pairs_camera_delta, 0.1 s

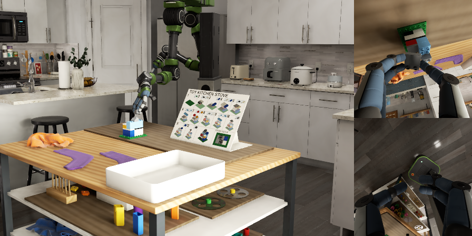R -148 -312 3396, 0 98 17, 94 -6 33, 21, tips 0 -19 129, 12 18 131, -12 18 131. L -225 -43 2458, -29 90 -31, 54 -11 -84, 25, tips 0 20 144, 12 -22 146, -12 -23 146. Base. Camera 1410, 0 -98 -18

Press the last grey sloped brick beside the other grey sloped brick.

R: position x=+0 y=+0 z=-1 rotation rx=+0.1 ry=+0.0 rz=+0.0 grip=-1 thumb thumb_x=+0 thumb_y=+0 thumb_z=+0 index index_x=+0 index_y=+0 index_z=+0 middle middle_x=+0 middle_y=+0 middle_z=+0 | L: position x=+7 y=+1 z=-30 rotation rx=+13.3 ry=-9.5 rz=-0.5 grip=-15 thumb thumb_x=+0 thumb_y=-20 thumb_z=-8 index index_x=+0 index_y=+20 index_z=-7 middle middle_x=+0 middle_y=+18 middle_z=-6 | base forward=+0 left=+0 turn_left=+0.0
